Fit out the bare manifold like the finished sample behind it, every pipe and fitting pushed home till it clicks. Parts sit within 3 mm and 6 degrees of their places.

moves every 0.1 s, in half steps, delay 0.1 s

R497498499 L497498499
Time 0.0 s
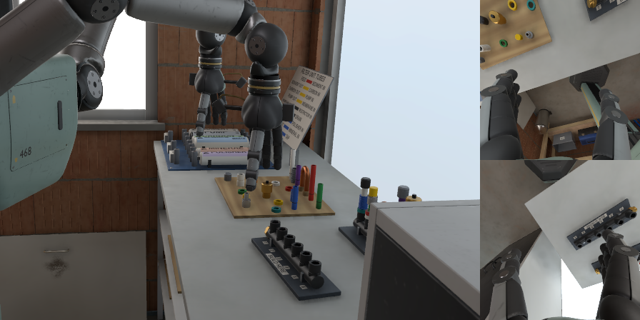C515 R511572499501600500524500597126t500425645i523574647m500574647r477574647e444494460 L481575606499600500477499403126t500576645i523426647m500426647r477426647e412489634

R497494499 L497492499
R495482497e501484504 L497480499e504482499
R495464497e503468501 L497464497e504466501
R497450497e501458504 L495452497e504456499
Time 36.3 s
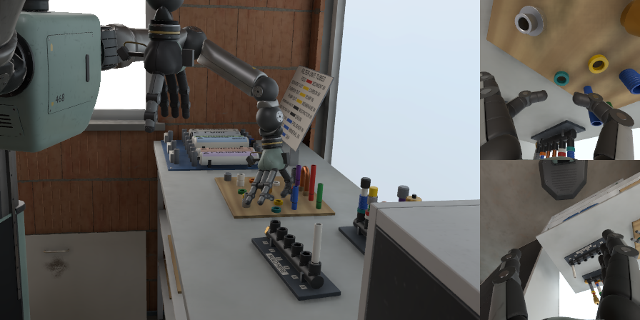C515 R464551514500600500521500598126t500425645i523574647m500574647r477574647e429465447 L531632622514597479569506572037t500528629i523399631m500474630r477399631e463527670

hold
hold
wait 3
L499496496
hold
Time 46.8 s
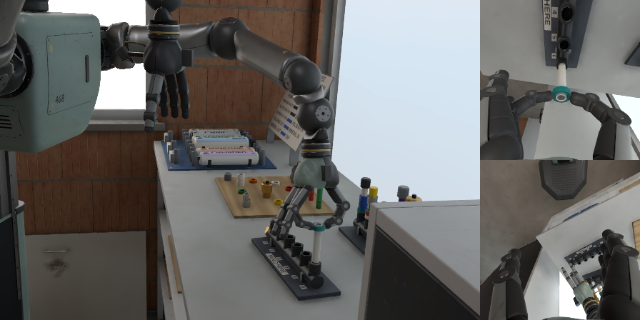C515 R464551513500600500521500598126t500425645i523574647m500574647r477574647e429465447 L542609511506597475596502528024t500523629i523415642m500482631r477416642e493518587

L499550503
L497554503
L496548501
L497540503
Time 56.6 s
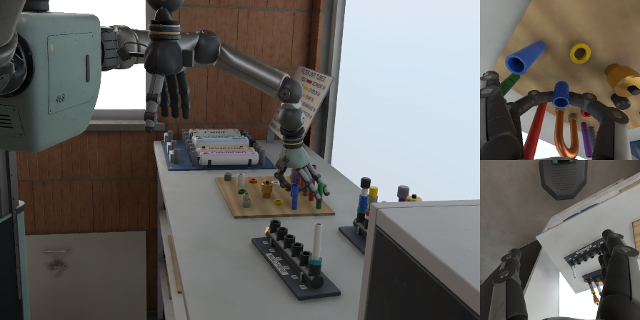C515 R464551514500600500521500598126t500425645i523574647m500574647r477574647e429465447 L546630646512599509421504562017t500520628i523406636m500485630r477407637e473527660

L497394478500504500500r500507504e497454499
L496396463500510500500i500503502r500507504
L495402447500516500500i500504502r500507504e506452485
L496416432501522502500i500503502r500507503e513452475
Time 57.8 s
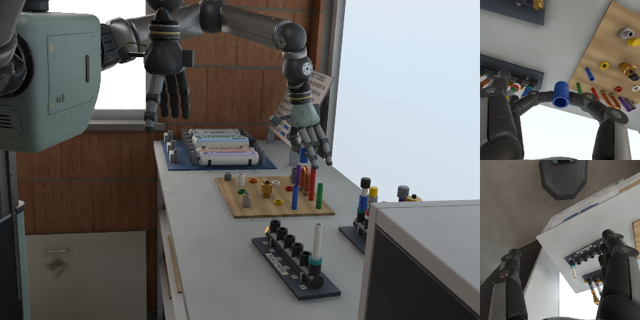C515 R464551514500600500521500598126t500425645i523574647m500574647r477574647e429465447 L545593597515599502463504593017t500519628i523419643m500485630r477423645e481503642

L494494392498538501500e527492436
L493494391499538498500
L494494392499536498500
L495494390500538500500
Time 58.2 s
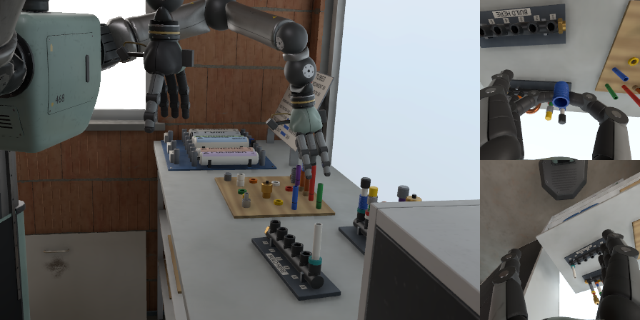C515 R464551514500600500521500598126t500425645i523574647m500574647r477574647e429465447 L544592573515599497491504599017t500519628i523421644m500485630r477423645e487502628

L496494392500538500500
L494496392497534499500e516496415
L493494391497534499500
L495492394499532498500
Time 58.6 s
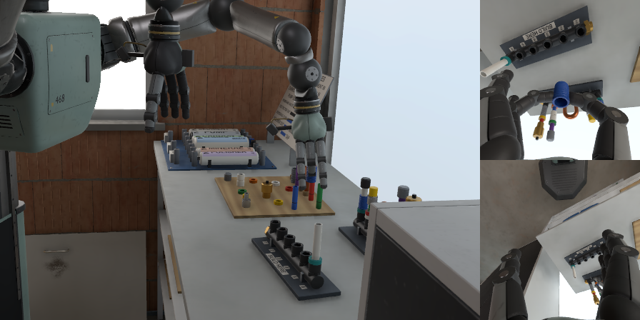C515 R464551514500600500521500598126t500425645i523574647m500574647r477574647e429465447 L544591549513599493518505598017t500519628i523421644m500485630r477423645e490500610

L493494391500530500500
L493496395500526500500
L493500401499522498500
L494502411499518498500
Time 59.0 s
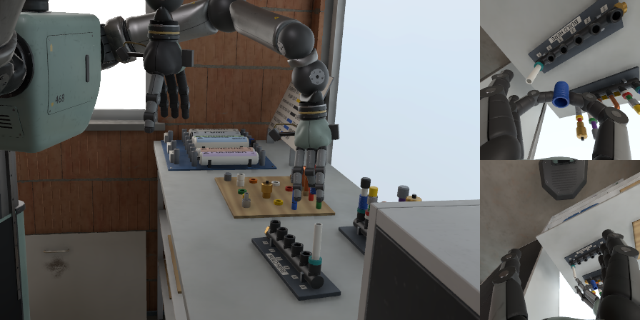C515 R464551513500600500521500598126t500425645i523574647m500574647r477574647e429465447 L543590526511599490539505592017t500519628i523421644m500485630r477423645e490502589

L496504430500514500500
L495508453500508500500
L496510474497504499500
L499506490497502499500
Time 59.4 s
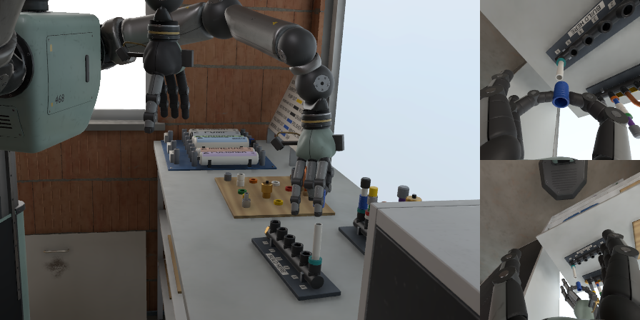C515 R464551513500600500521500598126t500425645i523574647m500574647r477574647e429465447 L542592512510599490547504588017t500519628i523421644m500485630r477423645e488505578

hold
L497500503
hold
hold
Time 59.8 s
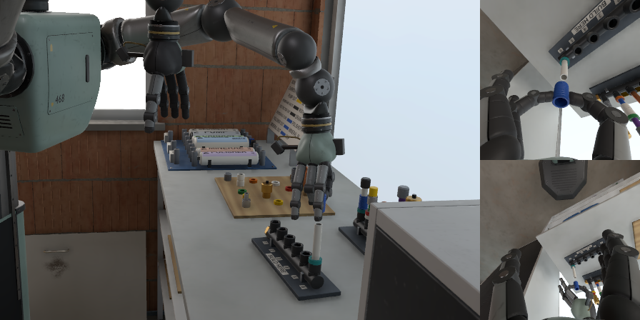C515 R464551513500600500521500598126t500425645i523574647m500574647r477574647e429465447 L542593511511599488548505588017t500519628i523421644m500485630r477423645e488506577

hold
hold
L498500507
hold
hold
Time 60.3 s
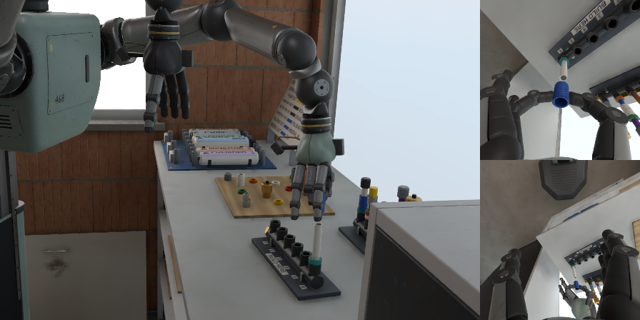C515 R464551513500600500521500598126t500425645i523574647m500574647r477574647e429465447 L542593511511599488548505588017t500519628i523421644m500485630r477423645e488506577

hold
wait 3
L499508503502500499500
L501518502
L499524503503500501500
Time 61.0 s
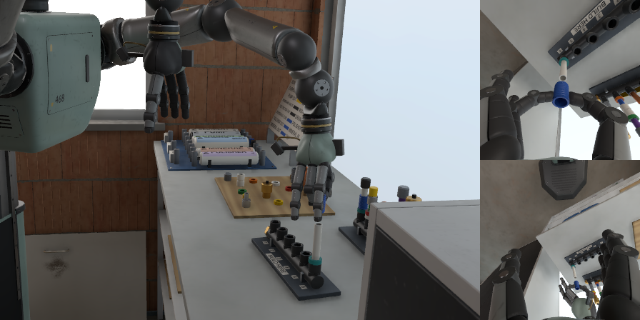C515 R464551513500600500521500598126t500425645i523574647m500574647r477574647e429465447 L543594511511599489548504588017t500519628i523421644m500485630r477423645e488507576

L499522503503500501500
L499520503
L499518503i500501501m500512494
L497514503
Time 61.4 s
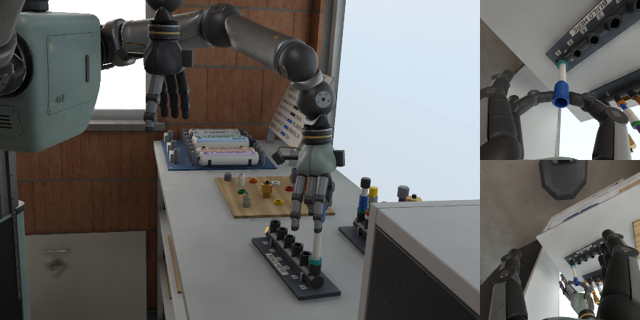C515 R464551513500600500521500598126t500425645i523574647m500574647r477574647e429465447 L543600511510599491548503588017t500519628i523421644m500485630r477423645e488510575

L497510503
hold
L498500501
hold
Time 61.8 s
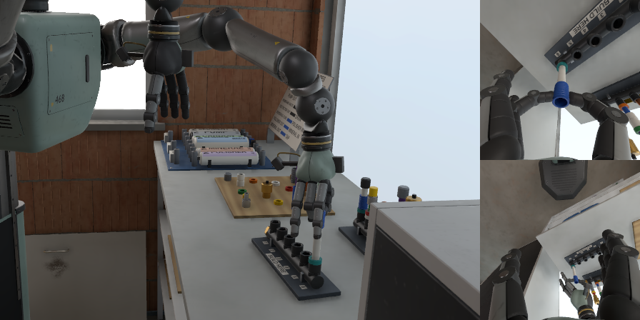C515 R464551513500600500521500598126t500425645i523574647m500574647r477574647e429465447 L543602512510599491548503588017t500519628i523422645m500485630r477423645e489511575

hold
L497498503
hold
L497500503
L496510501
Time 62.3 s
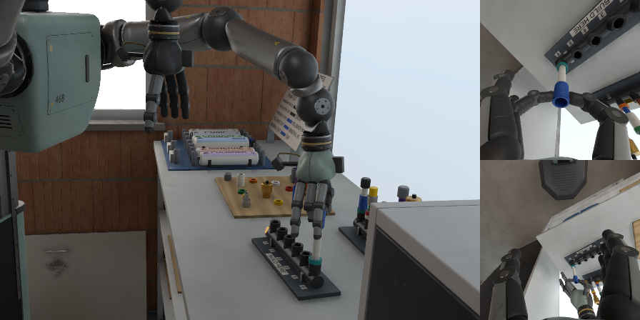C515 R464551513500600500521500598126t500425645i523574647m500574647r477574647e429465447 L543602512510599491548503588017t500519628i523422645m500485630r477423645e489511575

L496522501
L499536503
L499546503
L499546503
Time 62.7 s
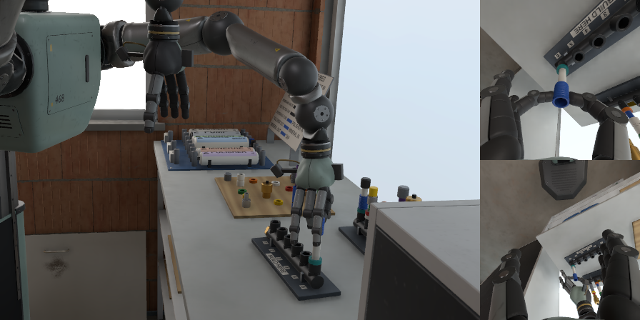C515 R464551513500600500521500598126t500425645i523574647m500574647r477574647e429465447 L543608512510599491548503588017t500519628i523422645m500485630r477423645e489516574

L496544501
L496532501
L497524503
L497516503
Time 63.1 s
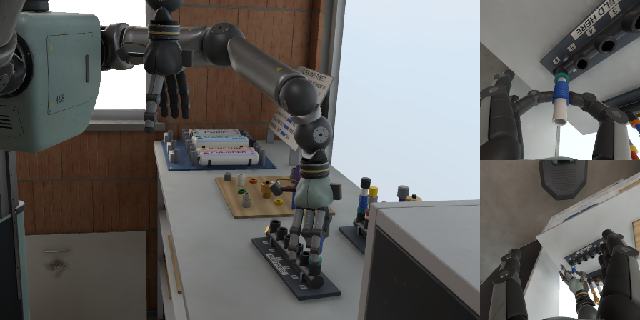C515 R464551513500600500521500598126t500425645i523574647m500574647r477574647e429465447 L543617511510599491548504588017t500519628i523422645m500485630r477423645e490521573

L496512501
L498506501
hold
L497500503
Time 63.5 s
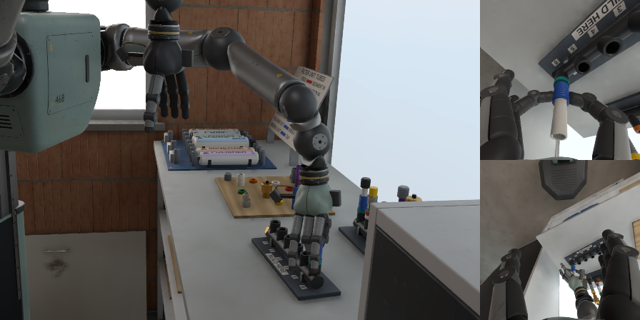C515 R464551513500600500521500598126t500425645i523574647m500574647r477574647e429465447 L543619511510599490548504588017t500519628i523422645m500485630r477423645e490522573

hold
Lt500495498m500509495
L497498503t500498500m500504499
L497496503t500501500m500500501
Lm500499500
Lt500501499
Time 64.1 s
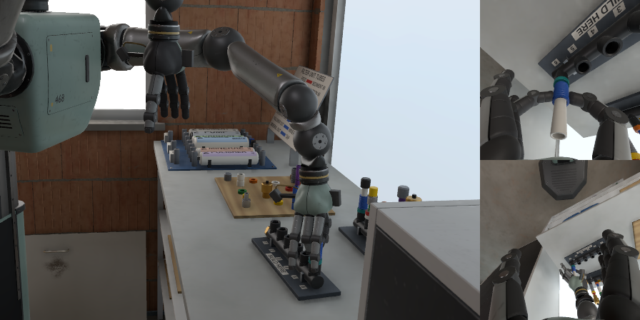C515 R464551513500600500521500598126t500425645i523574647m500574647r477574647e429465447 L543619511510599490548504588018t500520629i523422645m500484631r477423645e490522573

Lt500501499m500499499
L498496501t500503500i500498499m500497500r500498499
L496482501t500507501i500491495m500492500r500491495
L497464503i500486492m500492500r500487493
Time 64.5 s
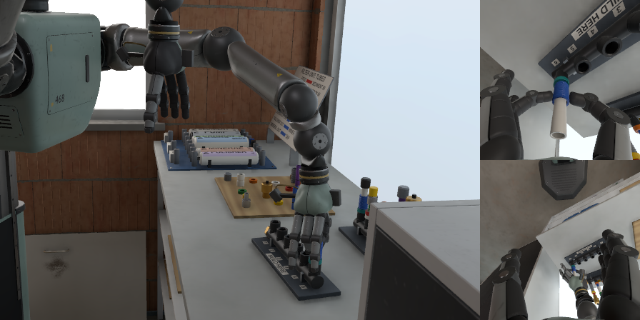C515 R464551513500600500521500598126t500425645i523574647m500574647r477574647e429465447 L543618511510599491548504588023t500522628i523421645m500482630r477422644e490521573

L498434507t500503500i500482489m500495500r500482490
L496412512i500485490r500487492
L495398523500496500500i500490492r500490493e496434525
L494396538500494500500i500495495r500495495
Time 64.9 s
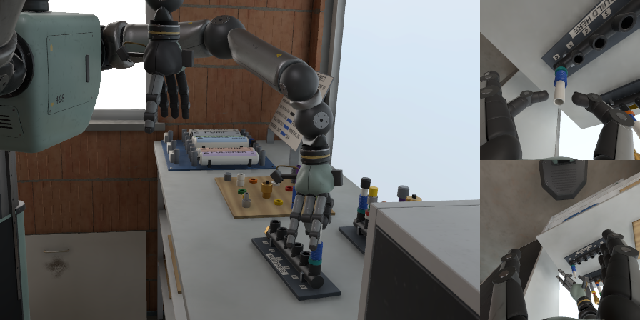C515 R464551513500600500521500598126t500425645i523574647m500574647r477574647e429465447 L543603513511599490547504588034t500527628i523402633m500476630r477403634e489510578

L491414562500488500500i500497497r500496497
L490434583500484500500i500498498r500496496
L490466598501482502500
L490494609501478502500r500497497
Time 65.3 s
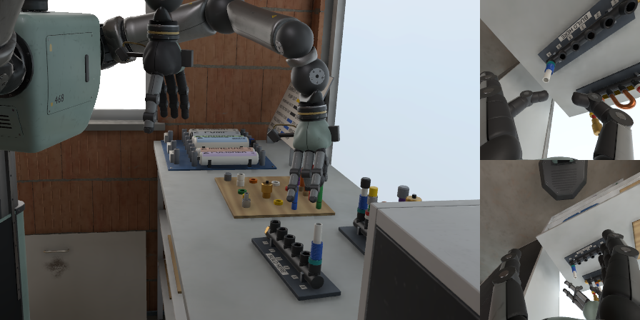C515 R464551513500600500521500598126t500425645i523574647m500574647r477574647e429465447 L541587525512599491540503592034t500527628i523402633m500476630r477400632e490501590

L489514607500476500500e500502595
L489520607500476500500i500498498e495504592
L487524607500474500500
L486526606500472500500
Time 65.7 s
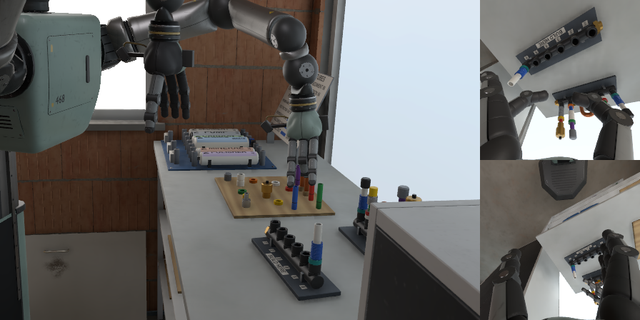C515 R464551514500600500521500598126t500425645i523574647m500574647r477574647e429465447 L539589551513599493521504598034t500527628i523403634m500476630r477398629e489501618

L487526607501472502500
L489524607501470502500
L488524605500470500500e476514573
L486524606500470500500
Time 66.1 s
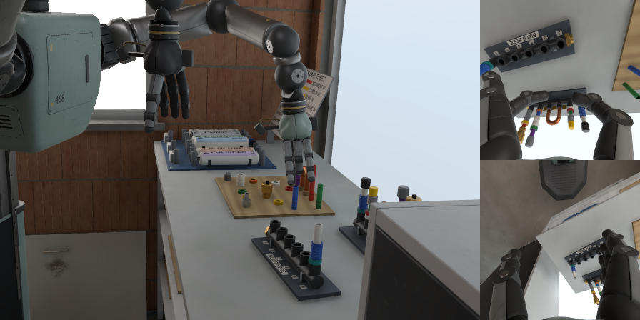C515 R464551514500600500521500598126t500425645i523574647m500574647r477574647e429465447 L537595575514599496499504600034t500527628i523404635m500476630r477398629e484505637

L486522606500470500500
L486524606500470500500
L488526605500470500500
L488526605500468500500e462516557
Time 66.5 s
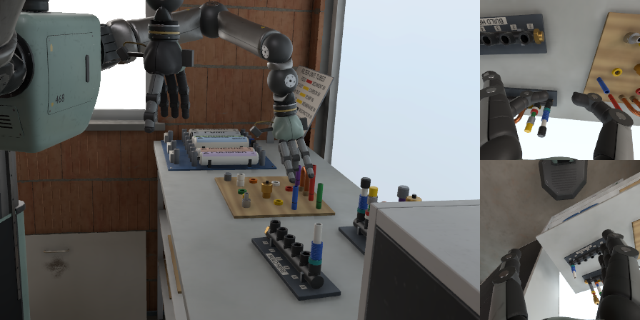C515 R464551514500600500521500598126t500425645i523574647m500574647r477574647e429465447 L535601598514599499476505597034t500527628i523404635m500476630r477398629e476510653

L488524603502470499500
L486522606502470499500
L486524606500472500500
L486524606500472500500
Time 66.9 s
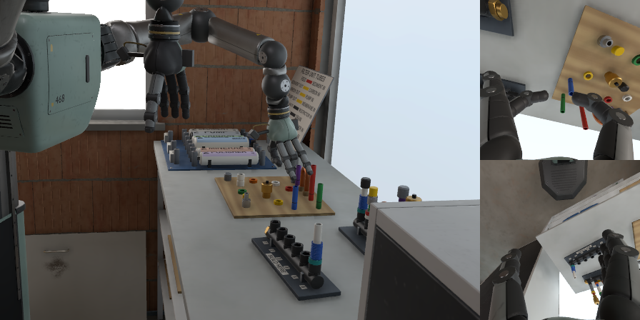C515 R464551514500600500521500598126t500425645i523574647m500574647r477574647e429465447 L532607621514599502455504589034t500527628i523404635m500476630r477398629e466515665

L486524606500474500500
L488522603500476500500e464514531
L488526603502478499500
L486528599502480499500
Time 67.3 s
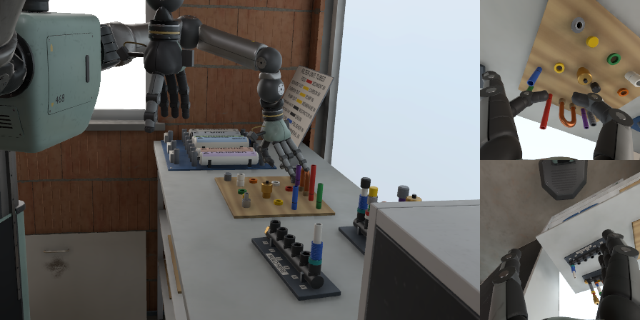C515 R464551514500600500521500598126t500425645i523574647m500574647r477574647e429465447 L530613645513599504438505579034t500527628i523404635m500476630r477398629e457519673

L486536593502482499500
L490542583502484499500
L491544562500488500500
L492542540500492500500
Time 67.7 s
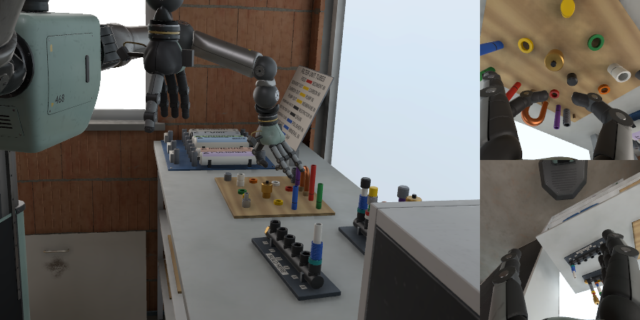C515 R464551514500600500521500598126t500425645i523574647m500574647r477574647e429465447 L528620663513599507429504571034t500527628i523404635m500476630r477398629e453523677

L494534521
L497520505e506514498
L497508499e504512499
hold
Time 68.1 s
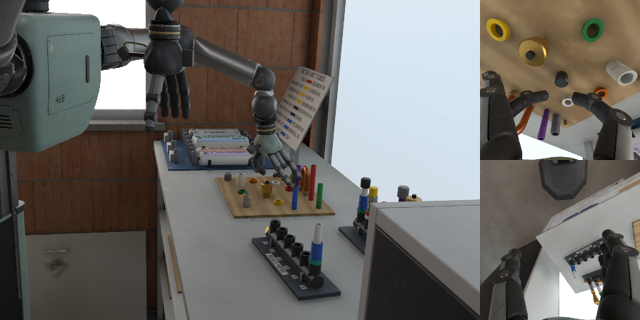C515 R464551514500600500521500598126t500425645i523574647m500574647r477574647e429465447 L528629669512599507427504568034t500527628i523404635m500476630r477398629e452526677

hold
hold
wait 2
L499496496
L498496494
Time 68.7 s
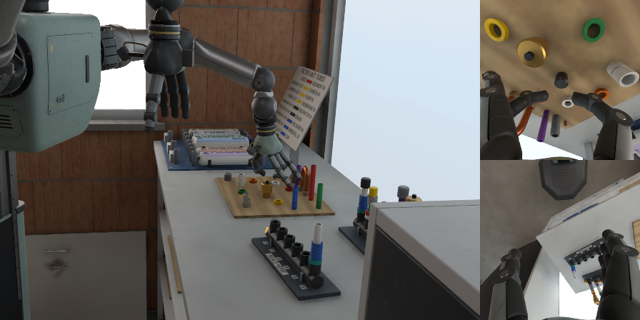C515 R464551514500600500521500598126t500425645i523574647m500574647r477574647e429465447 L528629669512599507427504568034t500527628i523404635m500476630r477398629e452526677

hold
L497496497
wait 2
L497498499
hold
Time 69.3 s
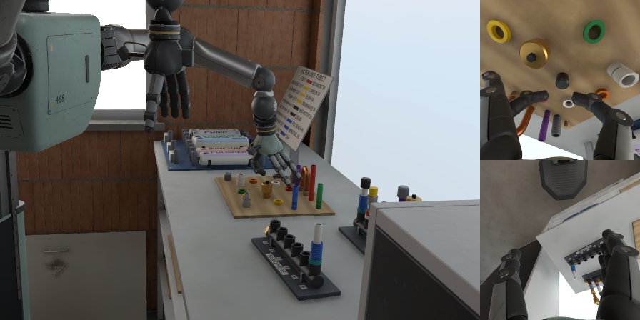C515 R464551514500600500521500598126t500425645i523574647m500574647r477574647e429465447 L528628668512599507427504568034t500527628i523404635m500476630r477398629e452526677

hold
L497510499
L496522499
L496532499
L497536499
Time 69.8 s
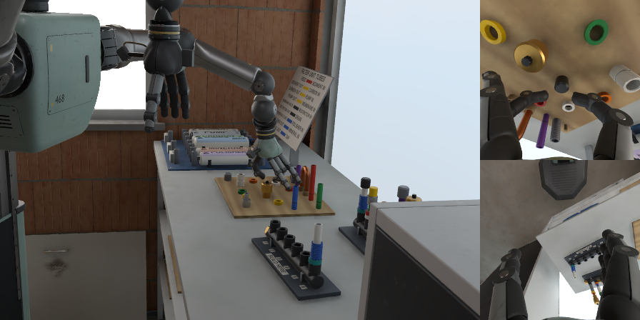C515 R464551514500600500521500598126t500425645i523574647m500574647r477574647e429465447 L527633668512599507427504568034t500527628i523404635m500476630r477398629e454528676

L497528497
L497516497501500497500
L497506499
hold
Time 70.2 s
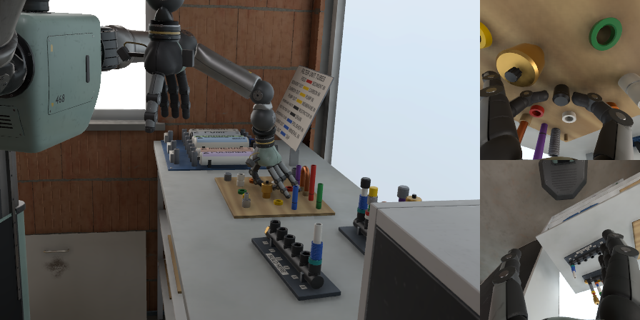C515 R464551514500600500521500598126t500425645i523574647m500574647r477574647e429465447 L527638668513599507427504568034t500527628i523404635m500476630r477398629e454529676

hold
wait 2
Lt500496500i500493494m500503500
Lt500495500m500505500
hold
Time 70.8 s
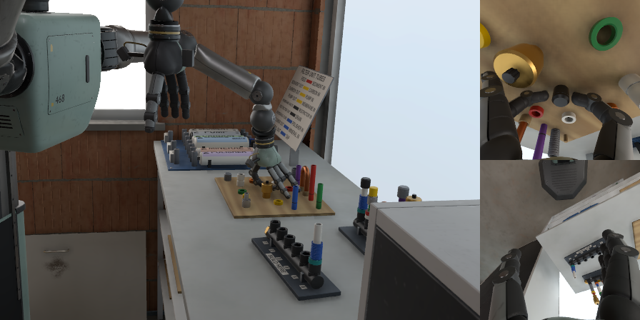C515 R464551514500600500521500598126t500425645i523574647m500574647r477574647e429465447 L527638668513599507427505568029t500524628i523401633m500478630r477398629e454529676

Lt500497500m500505500
Lt500497500m500505500
Lm500505500
Lt500501500m500501500
Lt500499499i500499499m500504498r500502502
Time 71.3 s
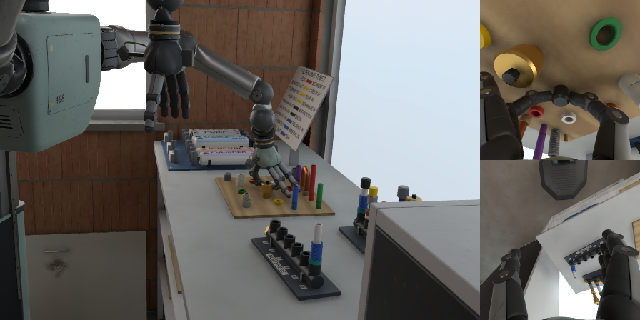C515 R464551514500600500521500598126t500425645i523574647m500574647r477574647e429465447 L527638668513599507427505568022t500522629i523399631m500483631r477398629e454529676

Lt500497498i500503502m500507496r500506505
Lt500495497i500506505m500509495
L499490498i500507505r500506505
L499474498t500493498i500505504m500509497r500506505
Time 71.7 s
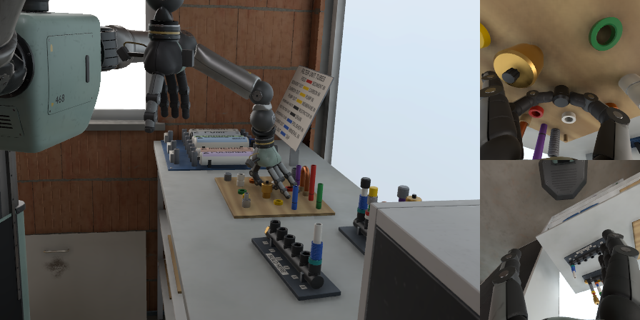C515 R464551514500600500521500598126t500425645i523574647m500574647r477574647e429465447 L527638668513599507427505568020t500521628i523407637m500484629r477403634e454529676

L497450492500502500500i500503502r500507505
L498426482i500501501r500507505
L500414462500504500500m500510496r500507504
L503418438500510500500m500510495r500507504
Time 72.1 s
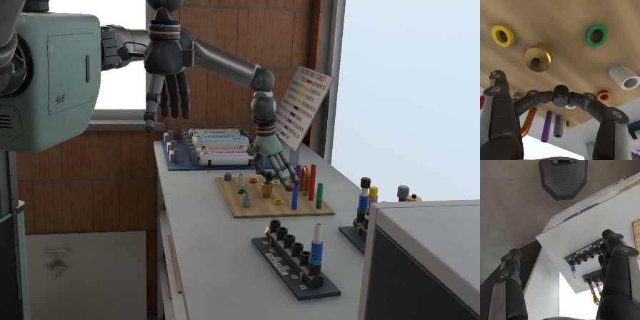C515 R464551514500600500521500598126t500425645i523574647m500574647r477574647e429465447 L528624664513599507428505570019t500520628i523411640m500484630r477411640e451526677

L507432418500516500500e522472484
L509450406501520502500r500506503
L510462398501522502500
L510474396500522500500i500501500r500505502
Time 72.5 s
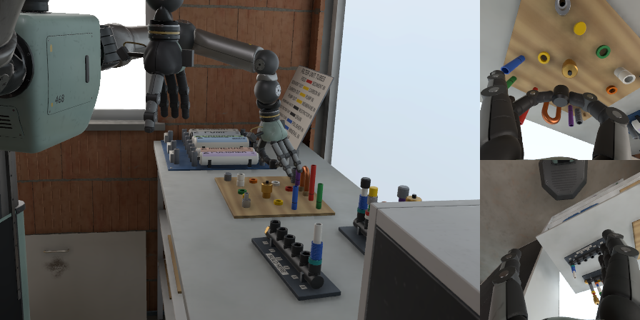C515 R464551514500600500521500598126t500425645i523574647m500574647r477574647e429465447 L530612644514599505439504579019t500520629i523411640m500484630r477418643e457521673

L508482396500524500500
L507482394500526500500i500501501r500503501
L507482392498528501500i500505503
L507482392498530501500e546480453
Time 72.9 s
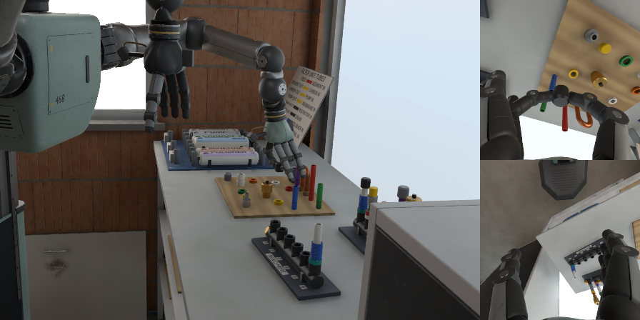C515 R464551514500600500521500598126t500425645i523574647m500574647r477574647e429465447 L532609622515599502455504589019t500520629i523413641m500484630r477422645e467518665

L507482392500530500500i500502501e548478446
L508482392499530498500i500501500e548480440
L507484394500530500500
L507480394500532500500i500502501
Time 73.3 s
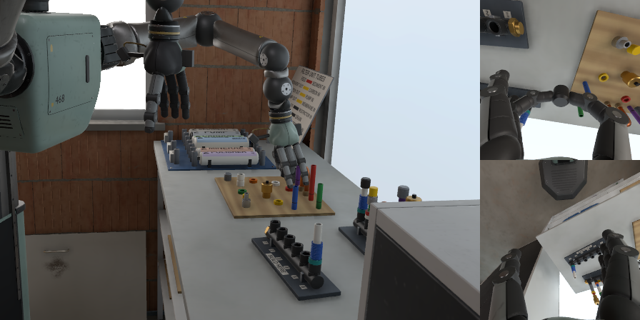C515 R464551514500600500521500598126t500425645i523574647m500574647r477574647e429465447 L534605598515599499477504597019t500520629i523417643m500484630r477422645e477514652

L507482394497532499500i500503502
L507484394497530499500
L507482394500530500500
L507480392500530500500i500500499e533482415
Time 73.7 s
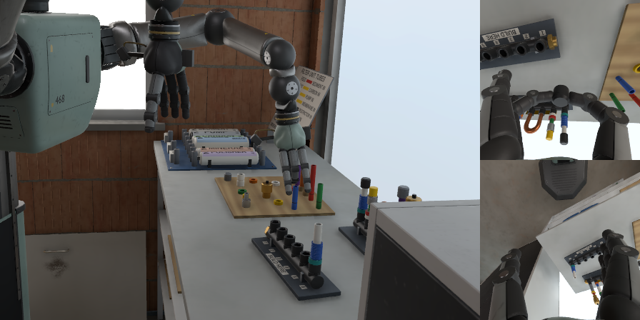C515 R464551514500600500521500598126t500425645i523574647m500574647r477574647e429465447 L536602575514599495501505600019t500520629i523419644m500484630r477422645e486512637

L507482392499530498500
L507480392499530498500
L505482395500528500500i500503501
L508482396500526500500
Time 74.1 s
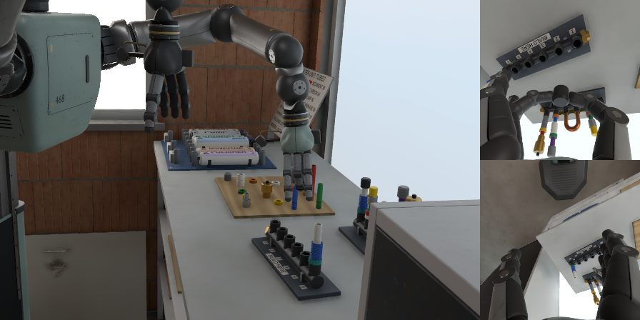C515 R464551514500600500521500598126t500425645i523574647m500574647r477574647e429465447 L539598552513599492523505597019t500520629i523419644m500484630r477422645e491509618

L507484394499524498500
L507484394499524498500e503492396
L506484397499522498500
L506486403499518498500
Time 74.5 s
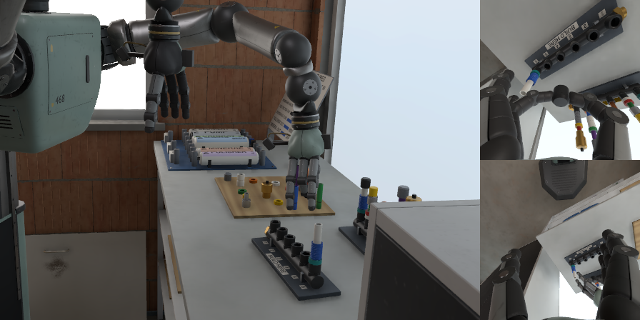C515 R464551513500600500521500598126t500425645i523574647m500574647r477574647e429465447 L541596532512599490538504592019t500520629i523422645m500484630r477422645e492508602

L503492415498514501500
L503496432498510501500
L501502453499506498500
L499506473
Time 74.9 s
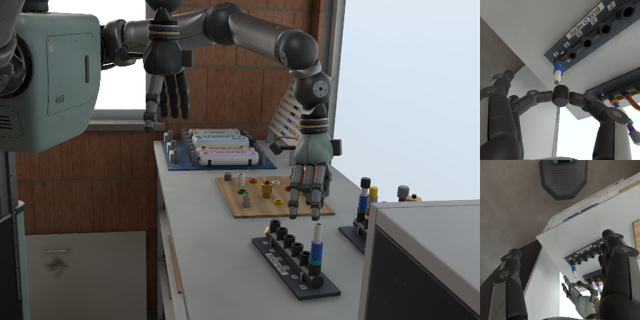C515 R464551513500600500521500598126t500425645i523574647m500574647r477574647e429465447 L542595513511599489548505588019t500520629i523422645m500484630r477422645e490509579

L499506490
hold
hold
hold
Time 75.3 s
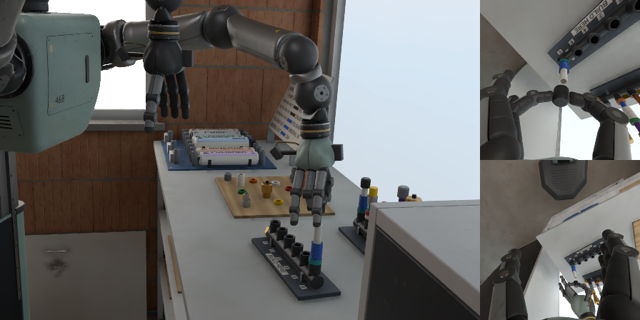C515 R464551513500600500521500598126t500425645i523574647m500574647r477574647e429465447 L542596511511599489548505588019t500520629i523422645m500484630r477422645e489510578

hold
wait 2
L497498505
L498500507
hold
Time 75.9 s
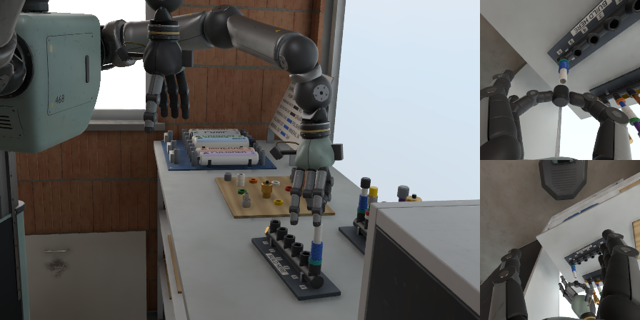C515 R464551513500600500521500598126t500425645i523574647m500574647r477574647e429465447 L542596512511599489548505588019t500520629i523422645m500484630r477422645e489510578

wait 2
Lt500492497i500498500m500513493r500498499
Lt500486492i500496498m500523485r500496498
Lt500480488i500498499m500530477r500497499
Li500501500r500499500
